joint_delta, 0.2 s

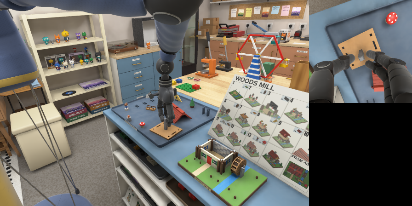R joints 74 72 -100 115 -69 -15 70, 560 -495 67, 0 0 -100, 49 87 0, 28, tips 0 -26 177, 15 24 178, -15 24 178. Torso joints 848. Camera -47 -1036 544, 63 64 -43, 69 -72 -7

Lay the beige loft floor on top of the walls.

R500500500500500500500493t500504500i500496500m500496500
